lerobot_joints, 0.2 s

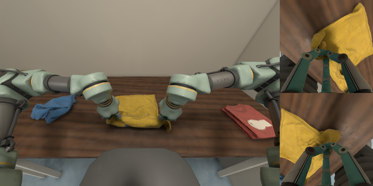R joints 105 35 -95 137 -127 105 69, 390 -124 905, 26 0 -96, -96 1 -26, 0, tips 0 -2 146, 6 5 148, -7 3 148. L joints 98 37 -87 135 -134 114 61, 402 132 904, 27 0 -96, 96 0 27, 3, tips 0 4 147, 9 -6 147, -12 -7 147. Torso joints 254. Base. Head 0 40. Camera 110 0 1299, 76 0 -65, 0 -100 0
{"right_j1.pos": 105.1, "right_j2.pos": 35.0, "right_j3.pos": -94.7, "right_j4.pos": 137.0, "right_j5.pos": -127.2, "right_j6.pos": 105.3, "right_j7.pos": 69.3, "right_grip.pos": 0, "right_thumb_x.pos": 0.0, "right_thumb_y.pos": -1.8, "right_thumb_z.pos": 146.3, "right_index_x.pos": 5.9, "right_index_y.pos": 5.0, "right_index_z.pos": 147.9, "right_middle_x.pos": -7.4, "right_middle_y.pos": 3.5, "right_middle_z.pos": 148.1, "left_j1.pos": 97.8, "left_j2.pos": 36.7, "left_j3.pos": -86.9, "left_j4.pos": 135.5, "left_j5.pos": -133.7, "left_j6.pos": 114.4, "left_j7.pos": 60.6, "left_grip.pos": 2, "left_thumb_x.pos": 0.0, "left_thumb_y.pos": 3.8, "left_thumb_z.pos": 147.4, "left_index_x.pos": 9.3, "left_index_y.pos": -6.4, "left_index_z.pos": 146.8, "left_middle_x.pos": -11.7, "left_middle_y.pos": -7.1, "left_middle_z.pos": 146.5, "t1.pos": 254.2, "forward.pos": 0.0, "left.pos": 0.0, "turn_left.pos": 0.0, "pan.pos": 0.0, "tilt.pos": 40.1}

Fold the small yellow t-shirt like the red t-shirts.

{"right_j1.pos": 101.2, "right_j2.pos": 34.5, "right_j3.pos": -95.0, "right_j4.pos": 138.7, "right_j5.pos": -126.1, "right_j6.pos": 104.8, "right_j7.pos": 71.6, "right_grip.pos": 38, "right_thumb_x.pos": 0.0, "right_thumb_y.pos": 29.4, "right_thumb_z.pos": 120.8, "right_index_x.pos": -32.6, "right_index_y.pos": -18.5, "right_index_z.pos": 106.2, "right_middle_x.pos": 32.9, "right_middle_y.pos": -19.2, "right_middle_z.pos": 106.4, "left_j1.pos": 93.9, "left_j2.pos": 36.7, "left_j3.pos": -87.2, "left_j4.pos": 137.3, "left_j5.pos": -132.4, "left_j6.pos": 114.1, "left_j7.pos": 62.7, "left_grip.pos": 31, "left_thumb_x.pos": 0.0, "left_thumb_y.pos": -29.7, "left_thumb_z.pos": 120.7, "left_index_x.pos": -27.1, "left_index_y.pos": 16.1, "left_index_z.pos": 110.3, "left_middle_x.pos": 25.5, "left_middle_y.pos": 15.3, "left_middle_z.pos": 111.9, "t1.pos": 254.2, "forward.pos": 0.2, "left.pos": 0.0, "turn_left.pos": 0.0, "pan.pos": 0.0, "tilt.pos": 40.1}
